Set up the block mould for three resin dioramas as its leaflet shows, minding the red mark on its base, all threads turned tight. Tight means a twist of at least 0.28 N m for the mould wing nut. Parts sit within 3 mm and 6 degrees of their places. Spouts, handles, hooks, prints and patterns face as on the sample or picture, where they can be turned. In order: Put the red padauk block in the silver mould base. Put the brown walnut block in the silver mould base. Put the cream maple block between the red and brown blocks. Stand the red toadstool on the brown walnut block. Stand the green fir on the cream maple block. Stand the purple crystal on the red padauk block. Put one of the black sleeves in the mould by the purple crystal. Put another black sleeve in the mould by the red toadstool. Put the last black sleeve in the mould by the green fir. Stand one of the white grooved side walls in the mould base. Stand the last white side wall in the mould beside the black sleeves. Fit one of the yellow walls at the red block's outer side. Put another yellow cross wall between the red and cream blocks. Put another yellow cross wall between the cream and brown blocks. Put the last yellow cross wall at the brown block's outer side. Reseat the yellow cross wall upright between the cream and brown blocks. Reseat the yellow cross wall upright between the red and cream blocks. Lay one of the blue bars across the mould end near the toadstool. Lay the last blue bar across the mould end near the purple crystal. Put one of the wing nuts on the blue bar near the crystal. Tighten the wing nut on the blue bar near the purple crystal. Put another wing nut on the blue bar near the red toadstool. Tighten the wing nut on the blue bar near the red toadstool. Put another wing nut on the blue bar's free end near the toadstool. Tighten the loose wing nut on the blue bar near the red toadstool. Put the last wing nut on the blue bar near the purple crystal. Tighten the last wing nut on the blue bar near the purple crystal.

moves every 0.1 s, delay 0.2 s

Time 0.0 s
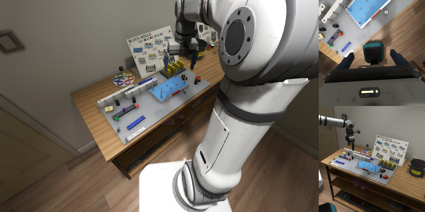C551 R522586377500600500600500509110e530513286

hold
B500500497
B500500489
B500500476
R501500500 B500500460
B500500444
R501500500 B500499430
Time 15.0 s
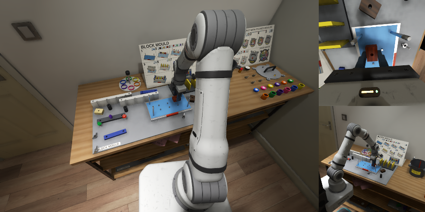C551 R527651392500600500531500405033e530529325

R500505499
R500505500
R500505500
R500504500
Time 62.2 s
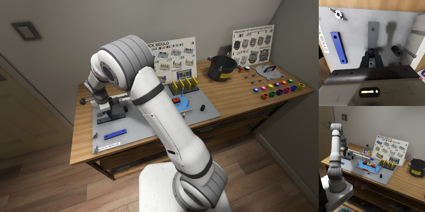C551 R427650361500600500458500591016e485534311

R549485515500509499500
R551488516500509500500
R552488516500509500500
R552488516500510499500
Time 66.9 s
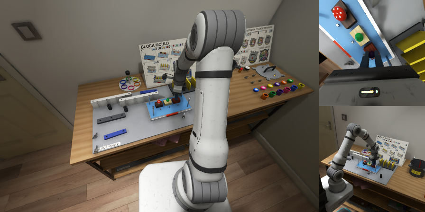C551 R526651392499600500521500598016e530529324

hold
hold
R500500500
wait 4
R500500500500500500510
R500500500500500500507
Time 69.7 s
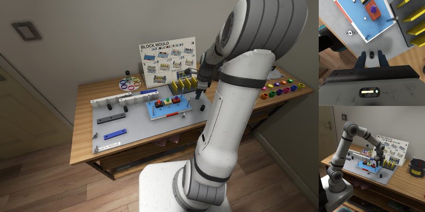C551 R560639380499600500521500598036e544522311

R511523496
R503512498
hold
hold
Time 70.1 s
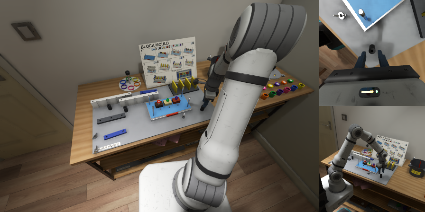C551 R568650377499600500521500598036e549525316

hold
hold
hold
hold
R500508501
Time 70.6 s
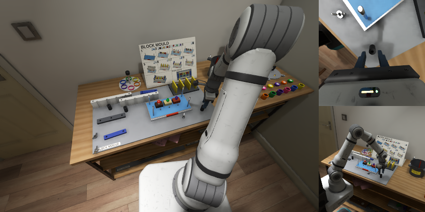C551 R568650377500600500521500598036e548525316

R499515502
R499519502
R500518500
R500511499
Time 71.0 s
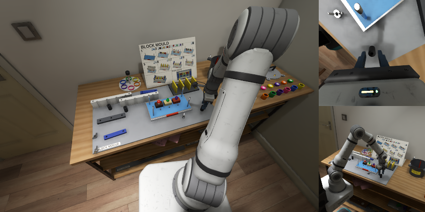C551 R568656377500600500521500598036e549527319

R500504500
hold
R500500500500500500481
hold
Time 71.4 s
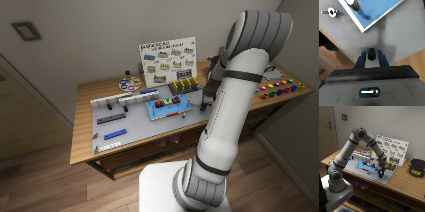C551 R568659377500600500521500598036e550528321

hold
hold
hold
hold
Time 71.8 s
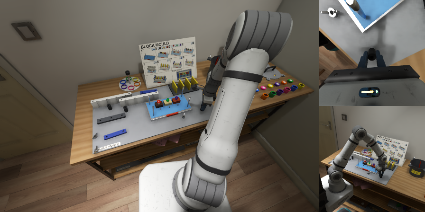C551 R568659377500600500521500598023e550529321

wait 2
R499491500500501500500
R496481500500503500500
R489467501500509499500
R482457503500514500500
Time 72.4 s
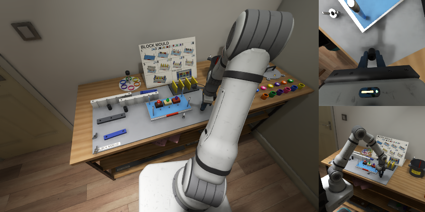C551 R568655377500600500523500597023e549527319

R476451504500518500500
R472451504500521500500
R468453505500524500500
R463459505499528501500
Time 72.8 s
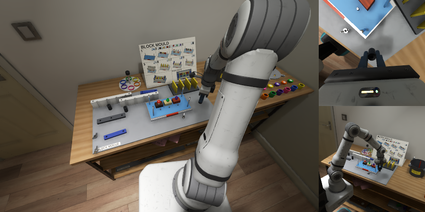C551 R560638379501600500543499590023e544521310

R457475506500532501500
R453493507500535500500
R454512506500535500500
R460526506500532500500
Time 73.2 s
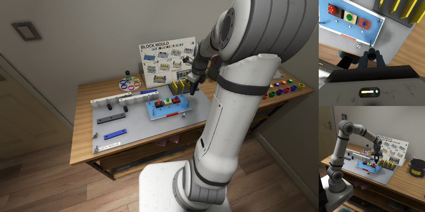C551 R543624381500600500576499565023e536517302

R474539503500521501500
R487546501500510501500
R497541500500504501500
R500531500
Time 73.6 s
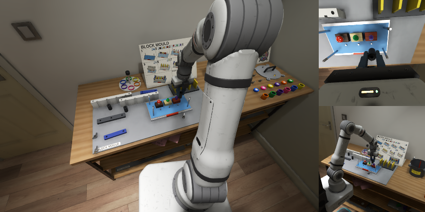C551 R529639383500600500595500531023e531521312

R500520499
R500512500
R500505500
R500502500
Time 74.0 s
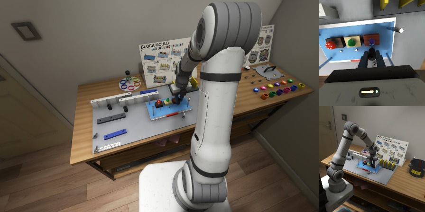C551 R528649383500600500595500530023e531524318

hold
R500500500
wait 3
R501501500
R501503500501500499500
R501505501
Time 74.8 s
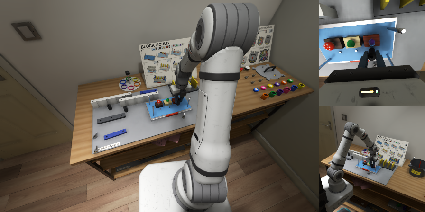C551 R529650383500600500595500530023e531525318

R500505501
R500505500
R500505500
R500505499
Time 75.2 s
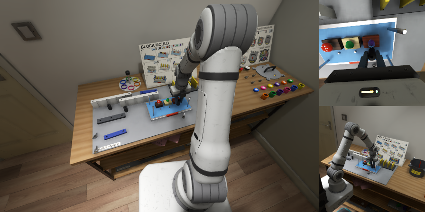C551 R529652383501600501595499530023e531526319

R500504500
R500503500
R500502500
hold
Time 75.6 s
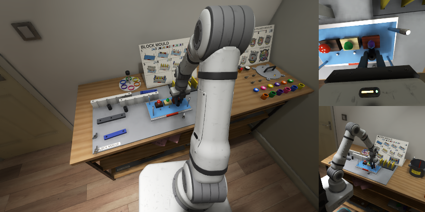C551 R529654383501600501595499530023e531526321

hold
R500500500
hold
hold
hold
R500500500500500500510
R500500500500500500507
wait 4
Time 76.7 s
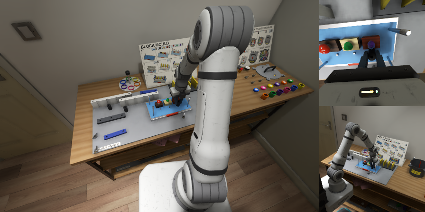C551 R529654384501600501595499530023e531526321

hold
hold
R500493500
R500484499
R498471499
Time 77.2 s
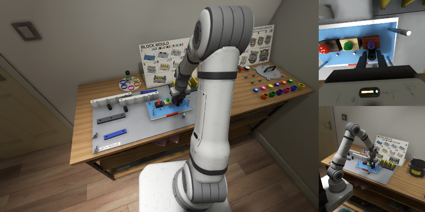C551 R529654383501600501595499530030e531526320

R494462500
R481462500
R468470499500500500507
R456482498
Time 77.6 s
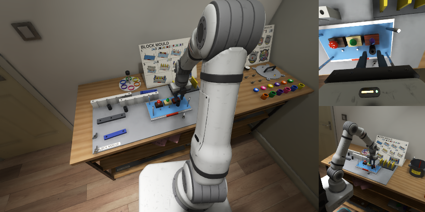C551 R527641383501600501595499530030e529521311

R449491498
R446496498
R445498498
R445499498
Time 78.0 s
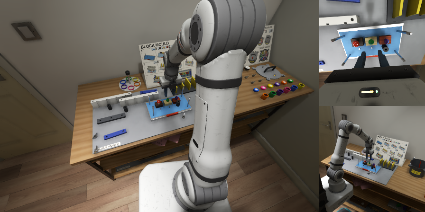C551 R508634383501600501595499530037e522520309

R446501498
R446501498
R446501498
R446504498
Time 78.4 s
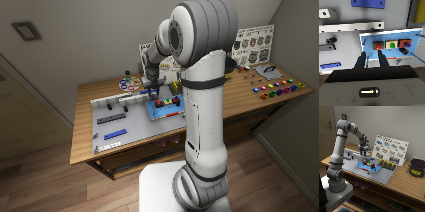C551 R488633382501600501595499530037e515522310

R447507498499500501500
R447510498
R447511498
R446511498
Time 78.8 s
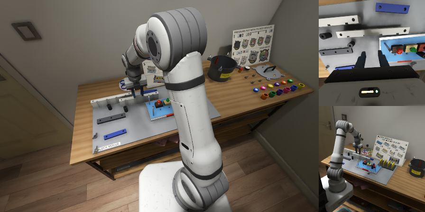C551 R465635381501600501595499530037e505527314

R447511498
R447512498
R447512498
R450515498
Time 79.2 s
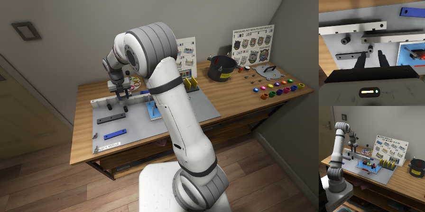C551 R440640380501600500595499530037e489537319

R456518498
R471519499
R486516500
R496509500
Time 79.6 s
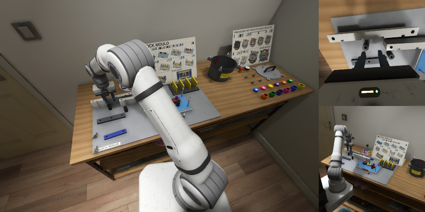C551 R420647380501600500595499530037e478547322

hold
hold
hold
hold
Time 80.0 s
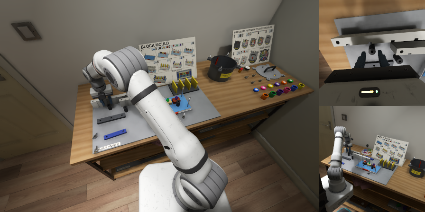C551 R418650380500600500595500530037e476549323

R500500500
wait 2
R500507500
R500514501
R500519501
R500517501
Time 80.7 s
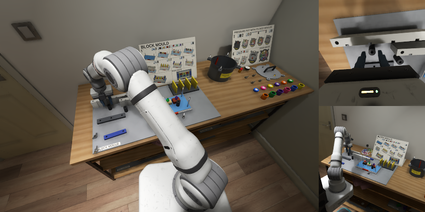C551 R417653380500600500595500530037e476550323

R501510499
hold
R500499500
R500500500500500500481
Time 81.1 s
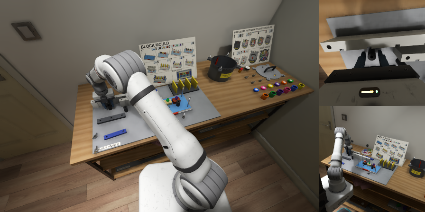C551 R418658380500600500595500530037e475552324

hold
R500500500
hold
hold
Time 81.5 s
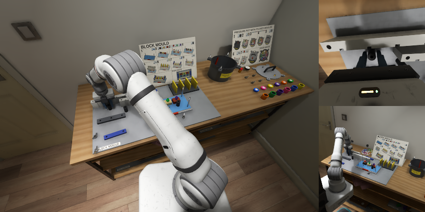C551 R418658380500600500595500530024e475552325

hold
R500500500500500500494
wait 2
R500492500
R500483500
R502469500
R506462499
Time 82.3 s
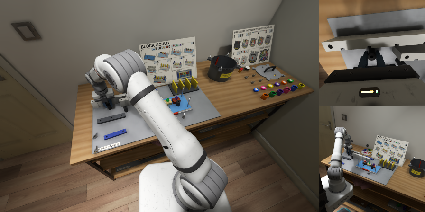C551 R418655380500600500595500530023e475550324

R519462499
R533470498
R545481497
R551490496
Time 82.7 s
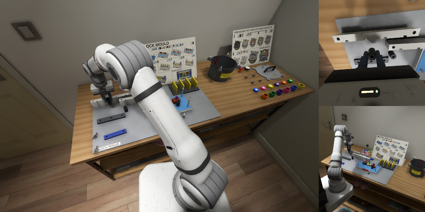C551 R425641380500600500595500530023e483541320

R554495496
R554495496
R554495496
R554496496
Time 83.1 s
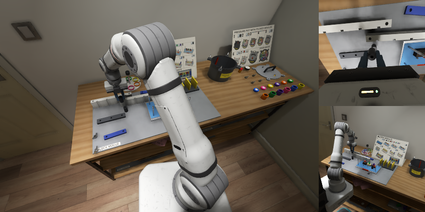C551 R447637378500600500595500530023e496531315

R554496496
R554495497
R554495497
R554496496
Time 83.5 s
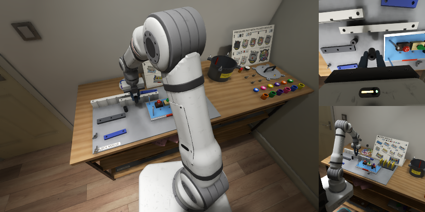C551 R470636376500600500595500530023e508524310

R554498496
R551502497
R541516497
R529529498
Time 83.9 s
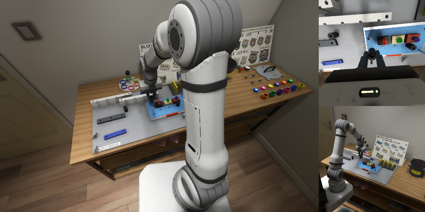C551 R492635375500600500595500530023e518520306

R515531499
R505524500500500500500
R500516499
R499509500
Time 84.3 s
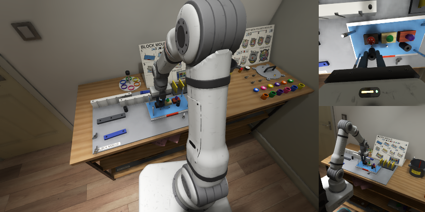C551 R500646374500600500595500530023e519521310

R499505500
R500502500
hold
hold
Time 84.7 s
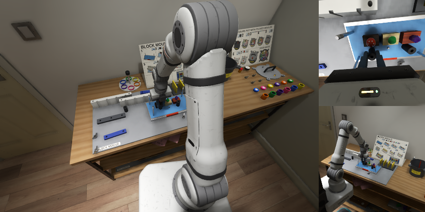C551 R500650374500600500595500530023e519523314

hold
hold
R500500500
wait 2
R500501500
R500503500
R500505500
R500505500
R500505500
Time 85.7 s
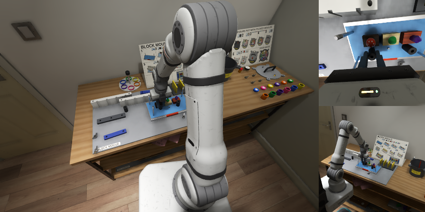C551 R500650374500600500595500530023e518524314

R500505500
R500504499
R500504499
R500503500
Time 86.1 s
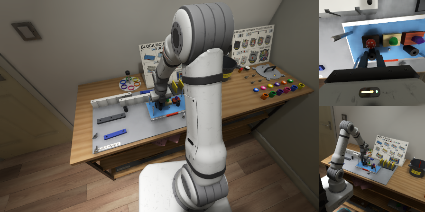C551 R500653374500600500595500530023e518524316

R500502500
hold
hold
R500501500500500500510
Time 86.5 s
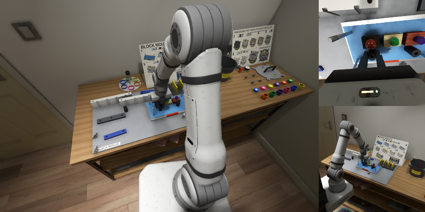C551 R500654374500600500595500530023e518525316

R500501500500500500507
hold
hold
hold
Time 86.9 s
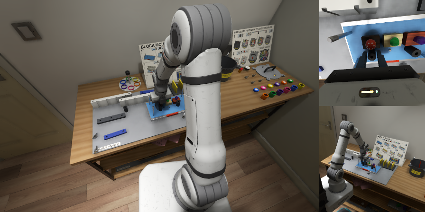C551 R500654374500600500595500530030e518525316

hold
R500492500
R500482500
R498470500
R493463500
R479467501
